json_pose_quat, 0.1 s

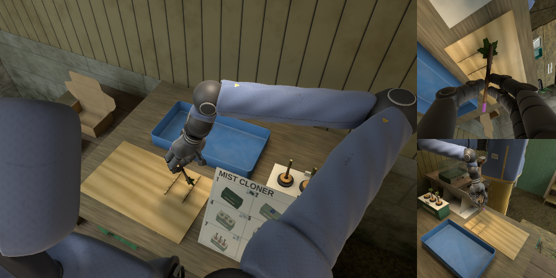R 602 -6 216, 12 31 -94, -67 73 16, 3, tips 0 -13 176, 15 14 177, -15 12 178. Base. Camera -39 -230 1068, 67 13 -74, 18 -98 -1
{"arm": {"position": [0.602, -0.006, 0.216], "rotation": [0.113, -0.345, 0.923, 0.128], "gripper": 0.003, "thumb": [0.000, -0.013, 0.176], "index": [0.015, 0.014, 0.177], "middle": [-0.015, 0.012, 0.178]}, "base": [0.000, 0.000, 0.000]}

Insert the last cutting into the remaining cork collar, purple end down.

{"arm": {"position": [0.602, -0.013, 0.254], "rotation": [0.122, -0.277, 0.939, 0.160], "gripper": 0.000, "thumb": [0.000, -0.001, 0.171], "index": [0.015, 0.007, 0.175], "middle": [-0.015, 0.002, 0.174]}}
